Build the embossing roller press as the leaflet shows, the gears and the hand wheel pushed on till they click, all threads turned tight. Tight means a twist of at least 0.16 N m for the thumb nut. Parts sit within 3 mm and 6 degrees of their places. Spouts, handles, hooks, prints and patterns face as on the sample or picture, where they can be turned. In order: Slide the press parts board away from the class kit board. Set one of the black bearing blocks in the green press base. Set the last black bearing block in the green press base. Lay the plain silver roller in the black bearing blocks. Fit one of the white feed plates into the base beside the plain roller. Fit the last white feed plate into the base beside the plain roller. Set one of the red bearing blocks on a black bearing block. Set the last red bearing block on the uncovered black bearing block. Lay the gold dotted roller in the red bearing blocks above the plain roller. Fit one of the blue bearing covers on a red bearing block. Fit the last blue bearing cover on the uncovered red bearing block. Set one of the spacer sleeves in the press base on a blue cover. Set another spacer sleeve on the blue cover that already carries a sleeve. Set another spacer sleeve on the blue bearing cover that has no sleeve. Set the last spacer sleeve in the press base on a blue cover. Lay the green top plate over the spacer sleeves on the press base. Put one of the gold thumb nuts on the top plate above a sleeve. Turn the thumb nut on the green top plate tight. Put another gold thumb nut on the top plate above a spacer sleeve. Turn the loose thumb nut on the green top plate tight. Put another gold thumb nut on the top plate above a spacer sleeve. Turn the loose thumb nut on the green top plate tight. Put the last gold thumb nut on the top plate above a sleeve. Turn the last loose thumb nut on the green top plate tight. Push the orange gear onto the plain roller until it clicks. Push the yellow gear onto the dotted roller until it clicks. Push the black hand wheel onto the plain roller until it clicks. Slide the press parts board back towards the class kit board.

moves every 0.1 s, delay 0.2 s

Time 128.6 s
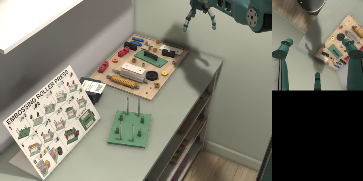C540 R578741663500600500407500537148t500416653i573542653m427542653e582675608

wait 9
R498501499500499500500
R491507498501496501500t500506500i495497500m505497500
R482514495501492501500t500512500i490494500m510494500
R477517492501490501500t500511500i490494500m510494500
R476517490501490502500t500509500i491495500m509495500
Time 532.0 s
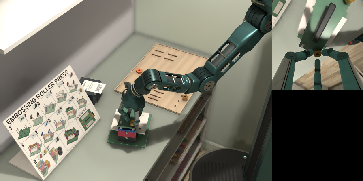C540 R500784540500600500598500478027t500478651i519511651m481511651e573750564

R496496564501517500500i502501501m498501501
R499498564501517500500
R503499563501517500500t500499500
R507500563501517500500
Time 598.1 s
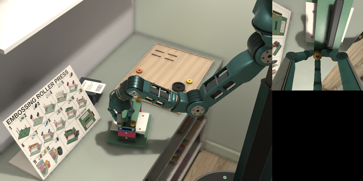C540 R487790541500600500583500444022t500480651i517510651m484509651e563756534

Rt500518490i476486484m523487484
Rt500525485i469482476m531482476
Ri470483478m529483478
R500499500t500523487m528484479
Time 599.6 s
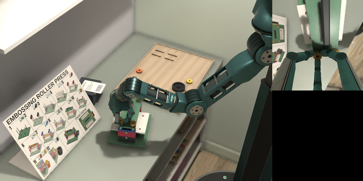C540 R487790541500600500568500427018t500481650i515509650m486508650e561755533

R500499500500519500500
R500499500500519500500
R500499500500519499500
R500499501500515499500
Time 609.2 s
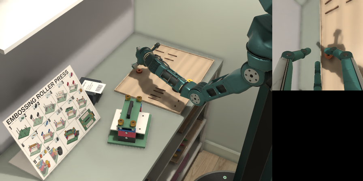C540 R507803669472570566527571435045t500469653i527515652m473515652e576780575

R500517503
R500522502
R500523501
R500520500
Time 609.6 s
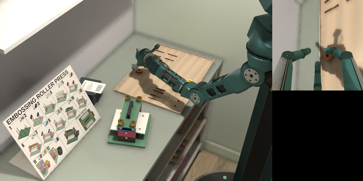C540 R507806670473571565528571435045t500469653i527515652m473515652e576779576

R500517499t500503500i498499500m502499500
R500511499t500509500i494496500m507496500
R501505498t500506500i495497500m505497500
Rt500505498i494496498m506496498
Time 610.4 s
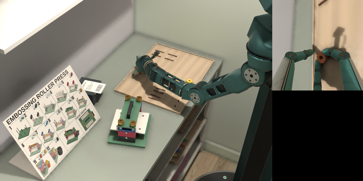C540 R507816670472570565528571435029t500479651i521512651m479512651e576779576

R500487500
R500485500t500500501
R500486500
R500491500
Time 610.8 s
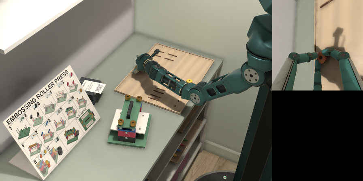C540 R507813670472571565528571435020t500491645i520512651m481511651e576779576

hold
hold
hold
hold
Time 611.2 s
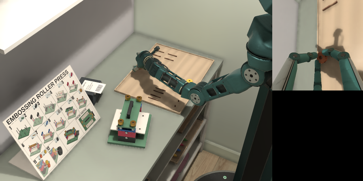C540 R507809670473571565528571435020t500491646i520512651m481511651e576780576

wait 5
R501486499499501501500
R501475498497502502500
R502479493489504506500
R502493485479507511500
R499504476473507513500
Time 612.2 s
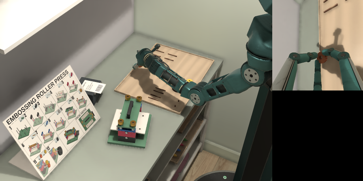C540 R507804669472571564526570434020t500491646i520512651m481511651e576779576

R495510469470505513500
R491511463469504512500
R490509459469502511500
R489507454468500510500
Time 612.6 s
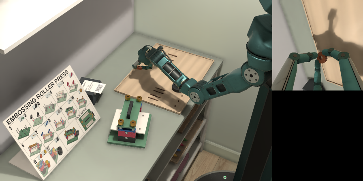C540 R507804659464585539510545411020t500491646i520512651m481511651e576778577

R490504450467499509500
R491499447467497508500
R493495445468495506500
R496492445470493504500
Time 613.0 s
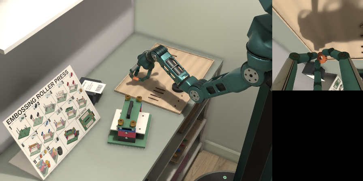C540 R503807642453588505505508400020t500491646i520512651m481511651e576778578

R499491446471492503500
R502492451475491502500
R504496459479491502500
R505505470484493501500
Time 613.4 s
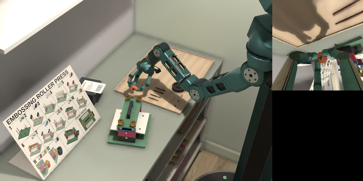C540 R501804615449575459514460409020t500491646i520512651m481511651e576777579

R504512481489496500500
R502510491495498500500
R501504497
hold
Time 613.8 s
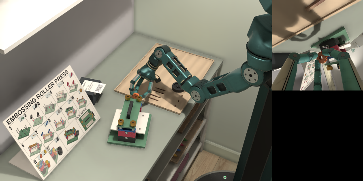C540 R503804602453563438523441422020t500491646i520512651m481511651e578779579

hold
hold
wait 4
R499510499499499500500
R498519498499497500500
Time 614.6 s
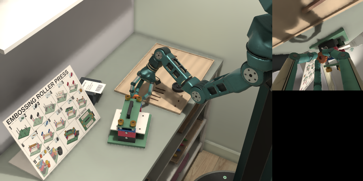C540 R503806600454562436524439424020t500491646i520512651m481511651e578779578

R498520495499497500500
R498514493
R499508494500499500500
hold
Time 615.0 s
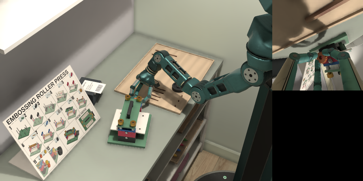C540 R502812599456561434526438426020t500491646i520512651m481511651e578779578

hold
hold
hold
hold
hold
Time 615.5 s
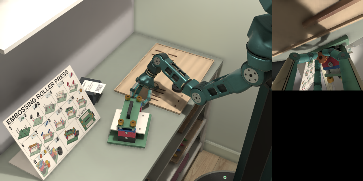C540 R502814598456561434526438426020t500491646i520512651m481511651e578780577

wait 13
R499500498500501500500
R499500495
R499500494501501500500
R499499494
R499500494
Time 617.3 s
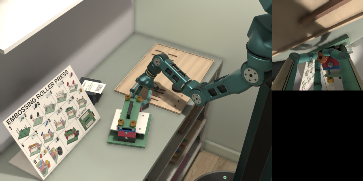C540 R502814597456561434526438426020t500491646i520512651m481511651e578781576

R499500494
R499500494
R499500494
R499500494
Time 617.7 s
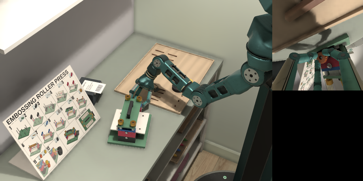C540 R502814594455561435525439425020t500491646i520512651m481511651e579782574

R499500494
R499500494
R499500494
R499500494
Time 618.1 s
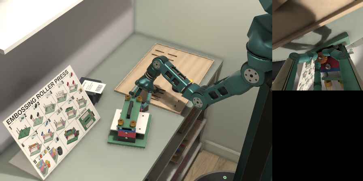C540 R501814592455561435525439425020t500491646i520512651m481511651e579783573

R499500494
R499500494
R499500493
R499500493
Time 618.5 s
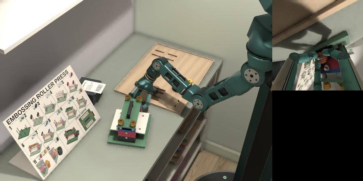C540 R501814590455561435525439425020t500491646i520512651m480511651e579784571

R499500493
R499500493t500500499
R500500499
R500500500
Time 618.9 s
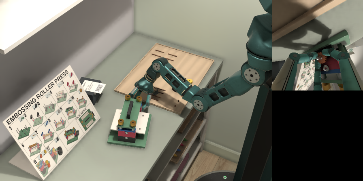C540 R501813588455561435525439425020t500491646i520512651m481511651e579784570

R500500499500500500500
hold
hold
hold
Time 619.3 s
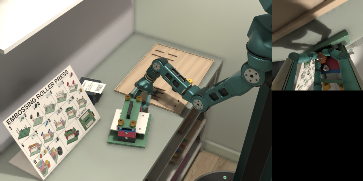C540 R501813589455561435525439425020t500491646i520512651m481511651e579784571

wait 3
R500500500
R500500501
R500500502
R501500503
hold
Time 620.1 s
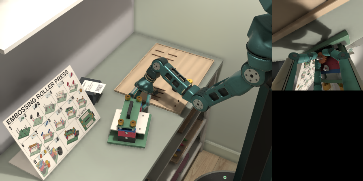C540 R501814589455561435525439425020t500491646i520512651m481511651e579784571

hold
R500500501
hold
hold
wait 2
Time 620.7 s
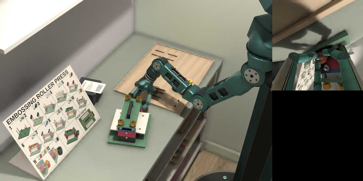C540 R501814589455561435525439425020t500491645i520512651m481511651e579784571

R500500499
R500500498
R499500497t500496503i486492494m513493494
Rt500487505i497498499m503499499
Rt500482506i504502501m495503501
Rt500485504i505503501m494503501
R500500499i505503501m494503501
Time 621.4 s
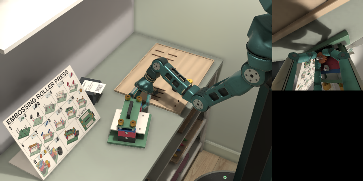C540 R500814589455561435525439425024t500486648i521512651m480511651e579784571

Ri503502501m497502501
hold
hold
R502495512t500498501i503502501m496502501
R504488523
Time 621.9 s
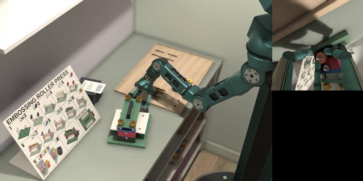C540 R501814589455561435525439425041t500471652i525514652m475514652e579784571

R504472526t500498500i502501500m498501500
R503460521i500500499
R505456519503503497500m501500500
R509463521507508492500
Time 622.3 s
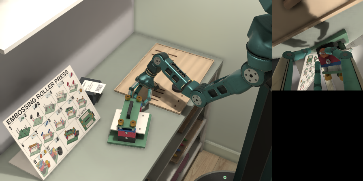C540 R501810595455561435525439425046t500470653i527516653m472516653e578780576

R517485529512513486500
R523506537516517482500
R530517541517518480500
R534519540518519480500
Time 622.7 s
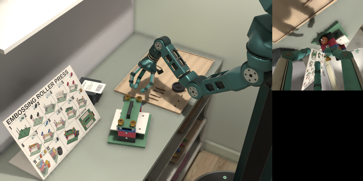C540 R505795606456572446511445417046t500469652i527516652m473516653e574774581

R538517539518518480500
R541513536518518480500
R544509534519517479500
R547505531519517479500
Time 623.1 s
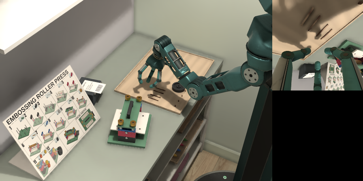C540 R519802624468592478475469408046t500469652i527516652m473516653e574775580

R549500528519516478500
R551496524518516478500
R551493519518516477500
R550490515519517477500
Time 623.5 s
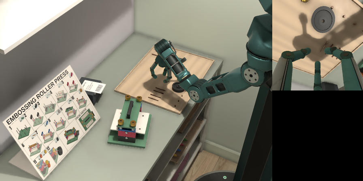C540 R539804639494599509449505414046t500469652i527516652m473516653e575778578

R548488510519516477500
R545489506518515477500
R538495502516512479500
R530503500514509482500
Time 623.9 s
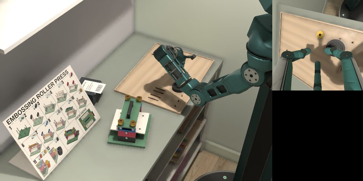C540 R560799646529590532438543435046t500469652i527516652m473516653e577781575

R519513499509506488500
R510519499505503494500
R505515499
hold
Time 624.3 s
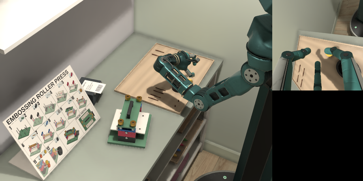C540 R574799647554573543443569455046t500469652i527516652m473516653e580784571

R500500500500500500500
hold
R500502500
R500513500
R500525500
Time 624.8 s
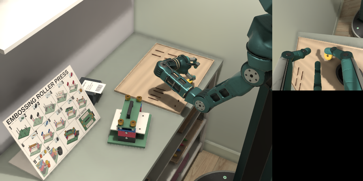C540 R575803647556571544444571457046t500469652i527516652m473516653e581785571

R501529500
R500526500t500503500i498499500m503498499
R499517499t500508500i494496500m508495499
R498507499t500511500i491495501m510494500
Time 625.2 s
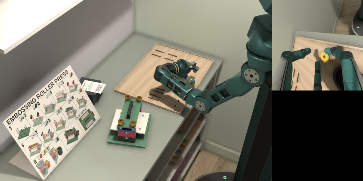C540 R575811647556571544444571456046t500469652i527516652m473516653e582786570

R499502499t500502499i498499499m503498499
Rt500505497i492496496m508495496
R500499500t500509495i485491492m516491491
R500494500t500514494i480489490m520488489
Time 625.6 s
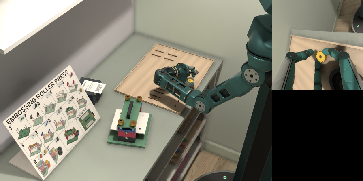C540 R575815647556571544444571457031t500478652i522513653m479512653e582786570

R500489500
R500486500t500505498
R500485500t500501500
R500486500t500499500
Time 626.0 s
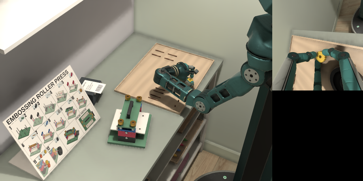C540 R575814647556571544444571456021t500489646i521512651m481511651e582786570

R500492500
hold
hold
hold
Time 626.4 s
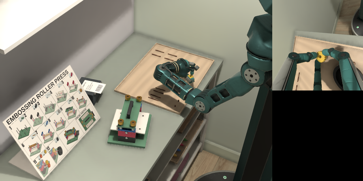C540 R575809647555571544444571456021t500490646i521512651m481511651e582786570

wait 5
R500485500
R497471501499499502500
R484471501493496509500
R471481500486491516500
